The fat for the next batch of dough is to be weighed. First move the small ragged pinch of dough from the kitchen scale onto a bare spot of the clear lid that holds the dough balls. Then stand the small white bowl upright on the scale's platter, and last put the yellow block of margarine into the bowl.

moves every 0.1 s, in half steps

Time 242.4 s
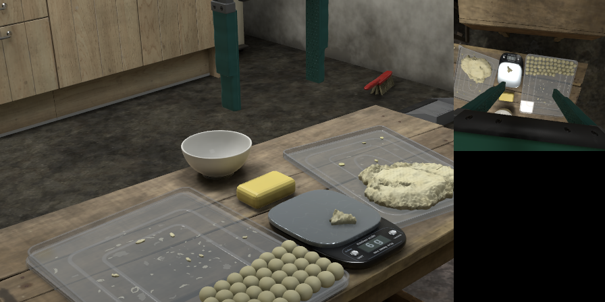C524 R510579470500600500422500437128e458509551

R500500500500500500460
R505508505500496500460
R515524510500490500460
R528542519500482500460
R538556524500472500468
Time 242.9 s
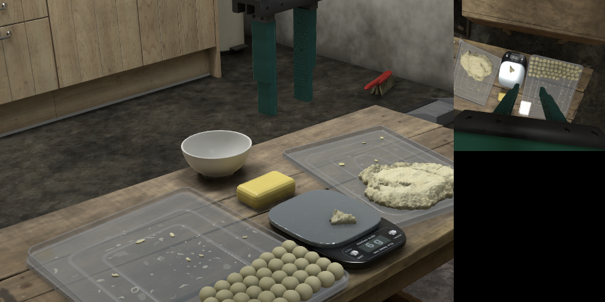C524 R515586473500600500429500429052e457512550

R544562529500466500500
R543564527500466500500
R541562528501466498500
R538562524501464498500
R536564523499464498500
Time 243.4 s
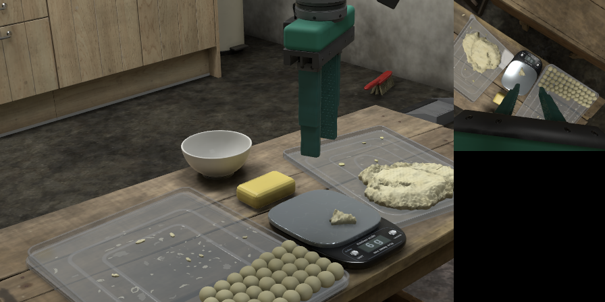C524 R526604480499600500457500410052e456519545

R536566523499466498500
R533570520499466498500
R528576517501466498500
R521570515501472498500
R510554507499480498500
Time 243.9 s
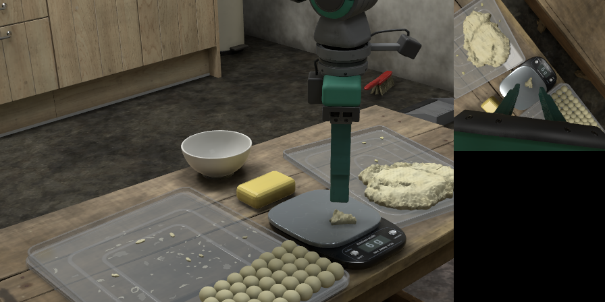C524 R533623485499600500485500401052e455526536

R505532503499488498500
R502512499
hold
hold
hold
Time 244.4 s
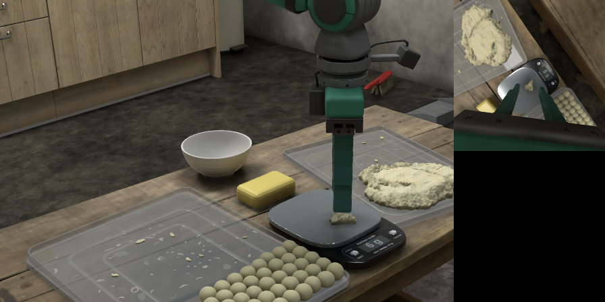C524 R534626485500600500489500401052e455528535

R500502500
R500518500
R500532500
R498534501
R499528502
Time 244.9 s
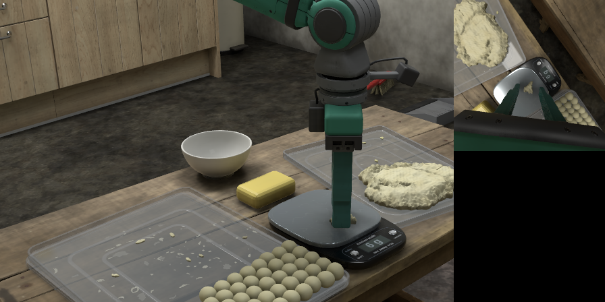C524 R533633485500600500488500401052e455529532

R501516504
hold
R501500504
R501498502500500500463
R501500498
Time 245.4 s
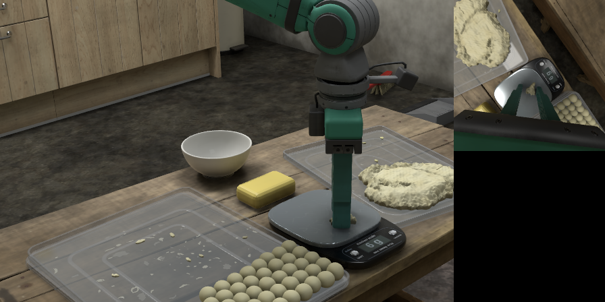C524 R534634486500600500489500401023e454530531

R499500496
R499500496
hold
hold
hold
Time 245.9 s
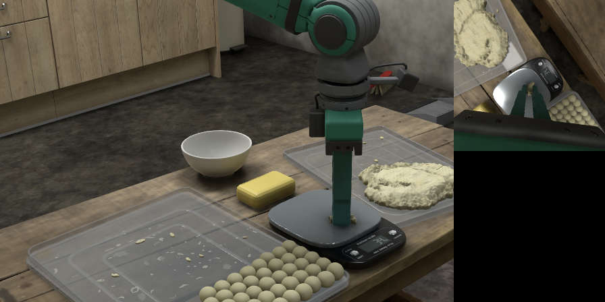C524 R534634485500600500489500401015e455530531

R500484500
R500468500
R501462502
R500466500
R500480500
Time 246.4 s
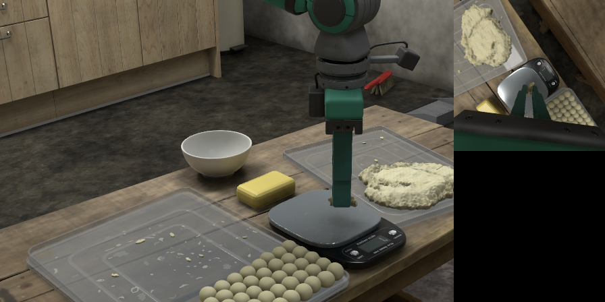C524 R534626485500600500489500401015e455528535

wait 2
R500500500
hold
R489498499
R470498498500496500500
R444498499500494500500
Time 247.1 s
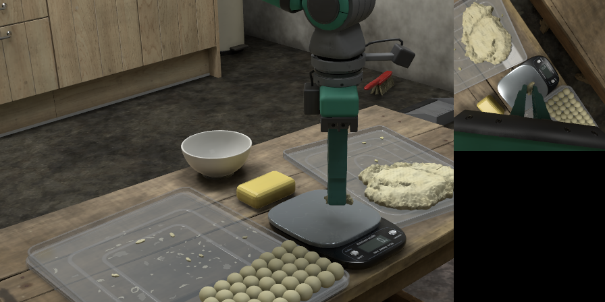C524 R531626485500600500490500401015e453529537

R416498499500492500500
R399498498501488502500
R393498497501488502500
R393502497501488502500
R396512499501488502500
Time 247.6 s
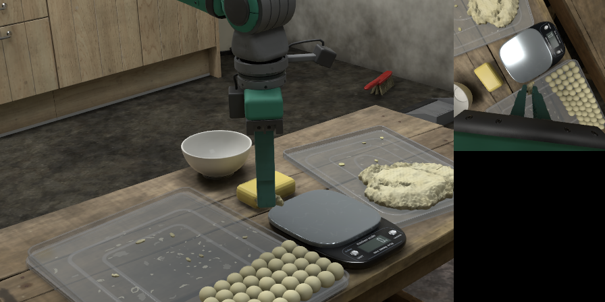C524 R504625485501600500500500400015e436538552

R412530498501490502500
R443548498501492502500
R471552500
R489540499
R498522501500500500521
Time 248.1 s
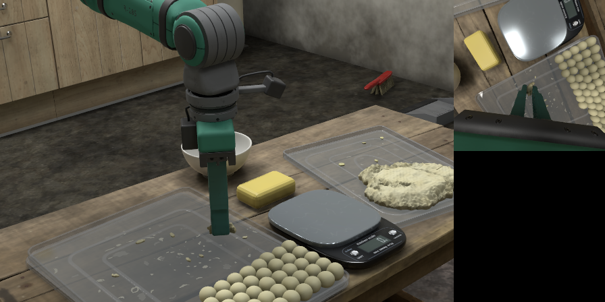C524 R491636484500600500506500400015e426546554

R500508500
hold
R500500500
hold
hold
R500480500
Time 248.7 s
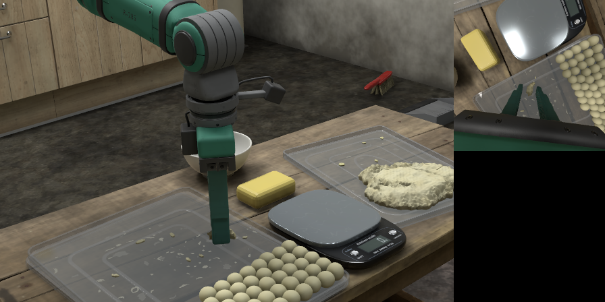C524 R490637484500600500506500400036e426546553

R501458502
R500432508506498500500
R499418519513496502500
R502432551518494503500
R504458586520494503500
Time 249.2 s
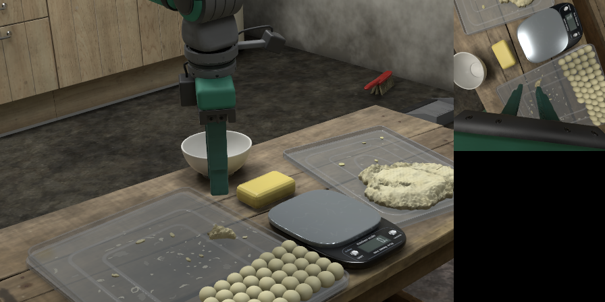C524 R491620490499600509509509401036e429540558

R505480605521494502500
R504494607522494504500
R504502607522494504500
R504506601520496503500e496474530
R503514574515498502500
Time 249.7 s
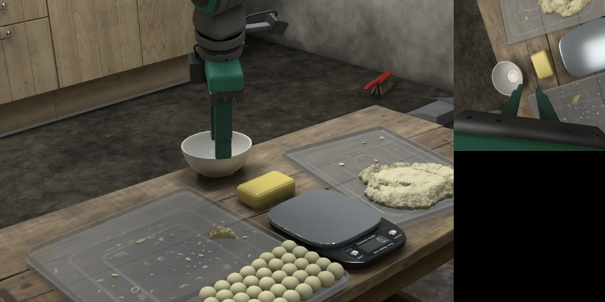C524 R492619521496596529513529405036e427533567

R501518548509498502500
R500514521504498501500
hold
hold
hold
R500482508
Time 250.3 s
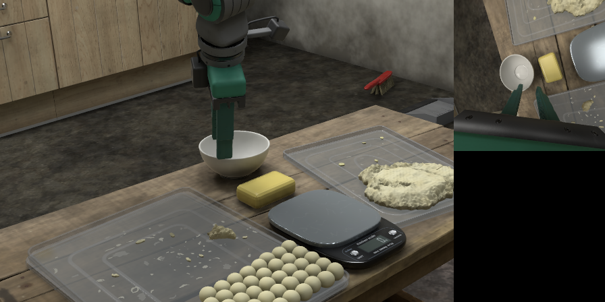C524 R492621525495595531514532406036e427533568

R500464521498500499500
R500466544484498496500
R500476565469496494500
R500486571465494493500
R500496566463496494500
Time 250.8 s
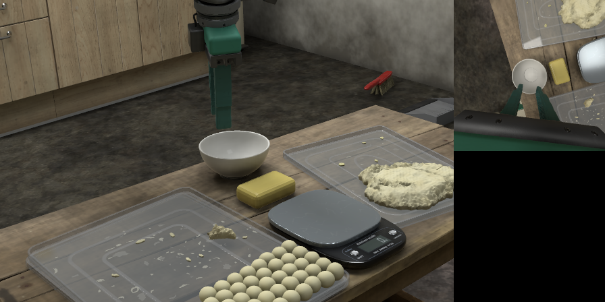C524 R492614539498599513518513403036e412530581

R502500564463496494500
R502502564464494492500
R501510562464494492500
R503518562465496493500
R505528540471496494500
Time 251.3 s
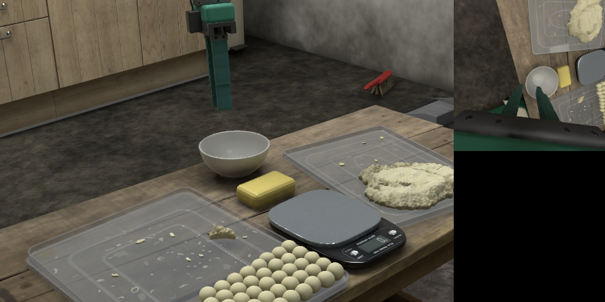C524 R492616556505598478521478405036e394532586

R504536513480496495500
R502524501491498498500
R500508500498500499500
hold
hold
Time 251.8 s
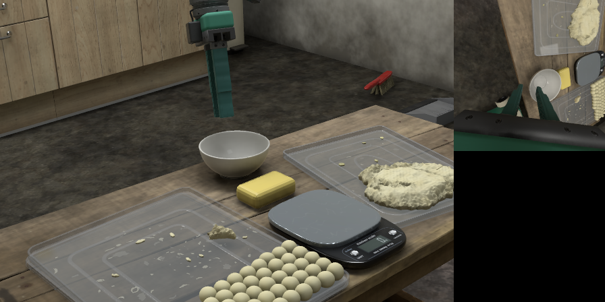C524 R493621558508595469522468408036e392535584

hold
hold
R501514496
R502530491
R502540487
R502542487
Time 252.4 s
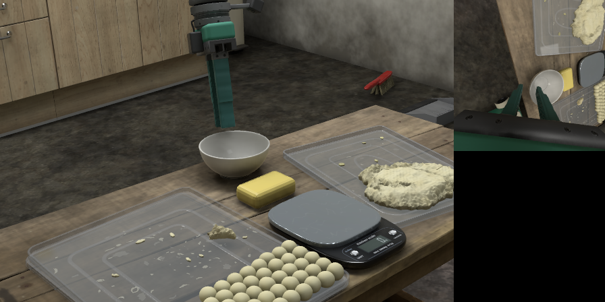C524 R493627556508595469522468408036e393537582

R502536487
R502524493
R501512496
hold
hold
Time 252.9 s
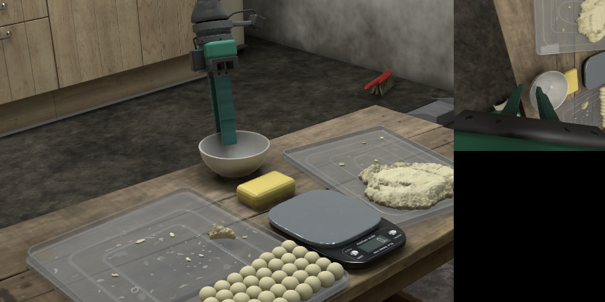C524 R493633554508595469522468408036e395540580

R501500502500500500464
hold
R500498500
hold
hold
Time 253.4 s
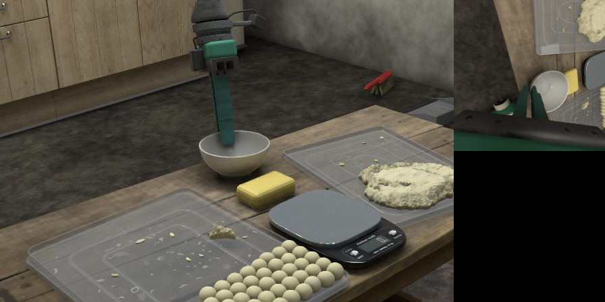C524 R493633554508595469522468408009e395540580

hold
hold
hold
R502498499
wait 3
R500478500
R500460500
R498454501
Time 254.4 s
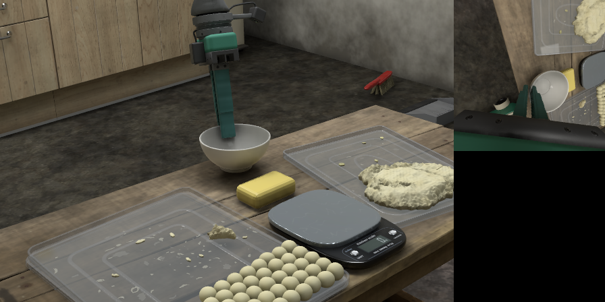C524 R494628554508595470522469408009e394538581

R500456500
R500472500
R499490498
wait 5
R499500498
hold
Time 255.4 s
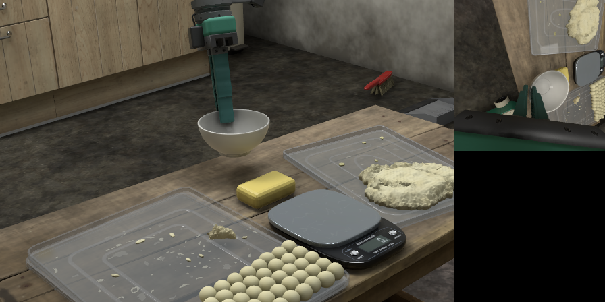C524 R493622554508595469522468408009e393536583

hold
hold
R507488490498498501500
R516478475498494501500
R527480449500490500500
R537488425500486500500
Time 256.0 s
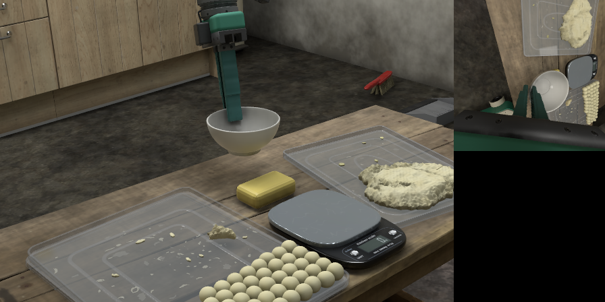C524 R498619546509595470528468409009e396536582

R544496413500484500500
R547498412499484498500
R547498412499482498500
R545498410498482499500
R545498410498482499500
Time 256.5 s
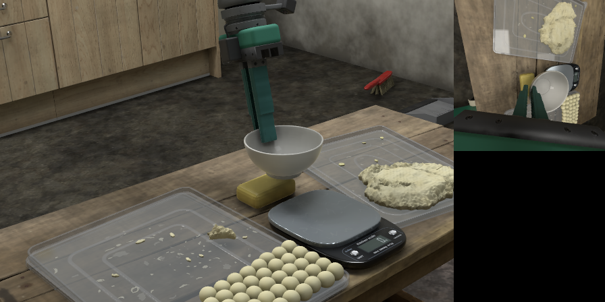C524 R511619521514595472543468415009e408541573

R546500412500482500500
R544508415500484500500
R540514422499488498500
R527522449499492496500
R514528475
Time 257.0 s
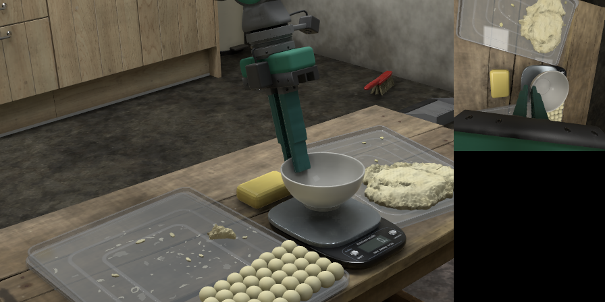C524 R521623502518595474552469421009e421544561

R506526492498498499500
R501518498
R501508502
R499502502500502500521
hold
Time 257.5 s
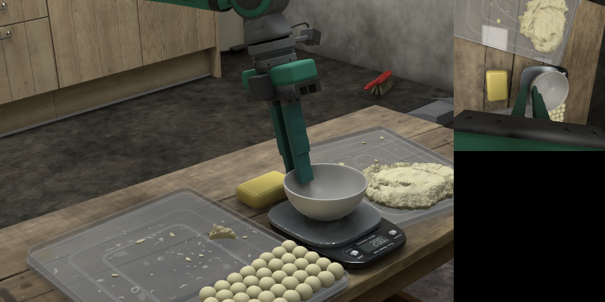C524 R521626502518595473552468421028e421545560

R500502500
hold
hold
hold
R497484505
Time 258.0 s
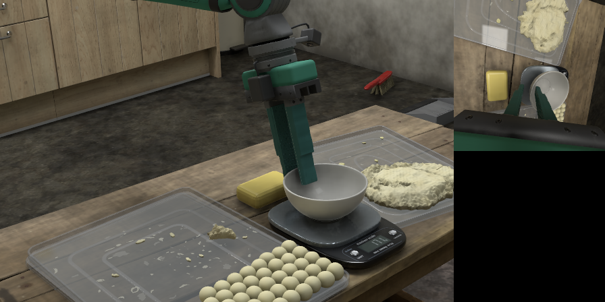C524 R521626502517595473552468421030e421545559

R493464510502498501500
R484446523507498504500
R474438534513496509540
R459460553519494515540
R450496564522494519532
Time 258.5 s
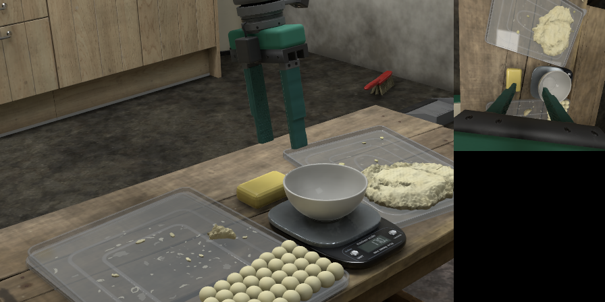C524 R514615512511598485557482420076e420540566

R461538553521494517500
R478568531521494515500
R489564513516496512500
R495544504510498507500
R500522500
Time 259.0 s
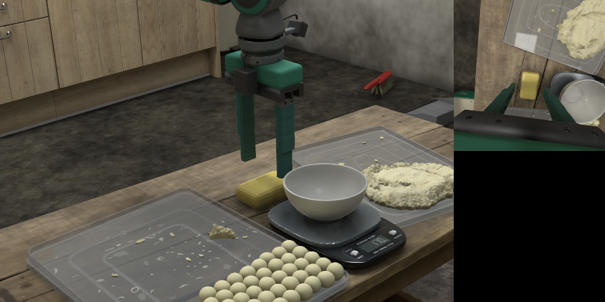C524 R509628518500600500561500421076e424540563

R500506500502500501500
hold
hold
R500514500
R499528498500498500500
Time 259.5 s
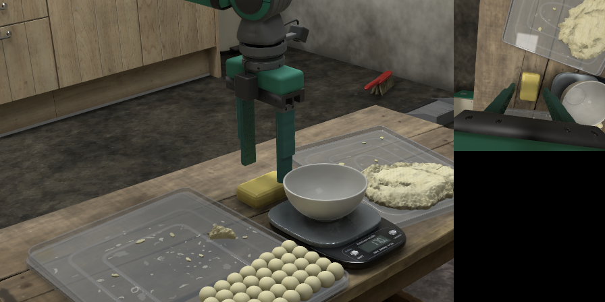C524 R509631518500600500562500421076e425540562

R501534498
R500534500
R500530500
R500522500
R500512500
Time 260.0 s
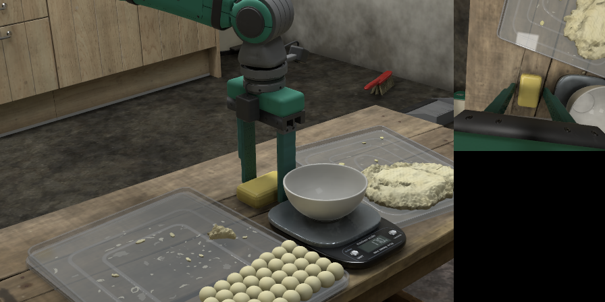C524 R509638518500600500562500422076e425543559

hold
hold
R500498500500500500474
hold
R500500500
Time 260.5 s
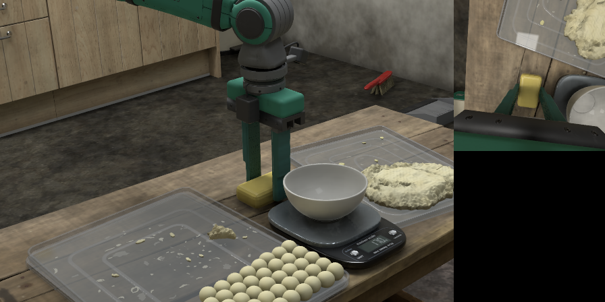C524 R509638518500600500562500422053e425543559

hold
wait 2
R500482500
R500462500
R500438500
R500422500
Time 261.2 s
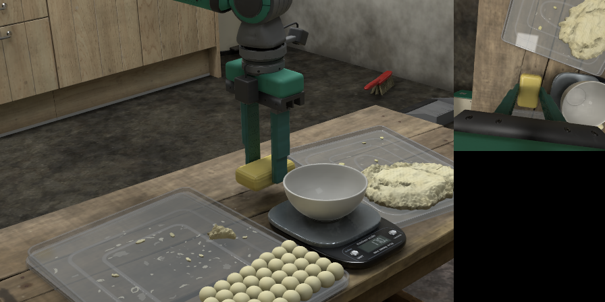C524 R509628518500600500562500422052e425541562

R500432500
R500452500e505480517
R499476498
hold
hold
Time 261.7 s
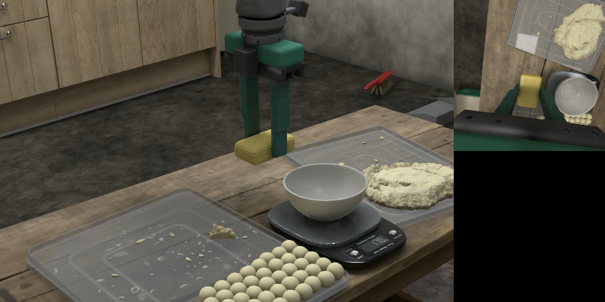C524 R509620518500600500562500422052e425537565

hold
R503480495
R510464485
R530468458
R551480431
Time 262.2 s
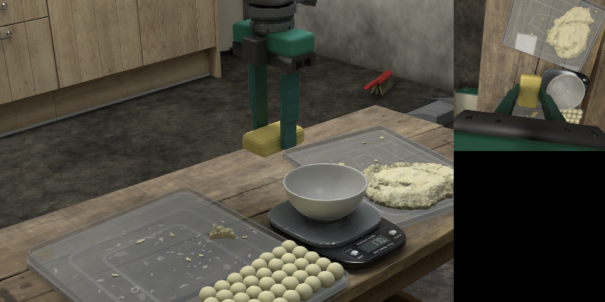C524 R514614511500600500562500422052e430535564

R560488418
R561498416
R556520419
R546538435
R527548465
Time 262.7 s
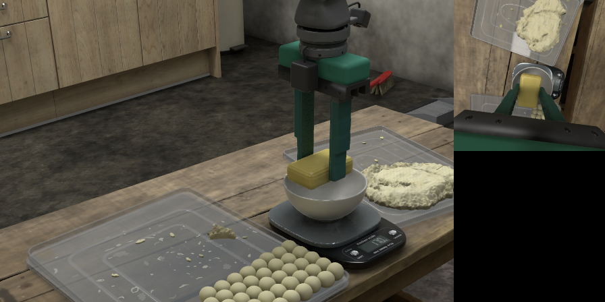C524 R528619491499600500562501422052e448531544

R510550491
R501540502
R498526507499498498509
R500514500
R501504496
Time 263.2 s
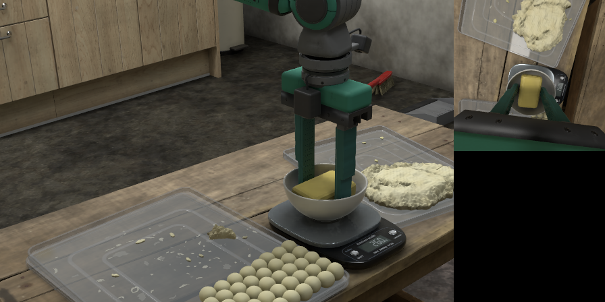C524 R529627491500600500563500422061e448534540

hold
hold
R500500500
hold
hold
hold
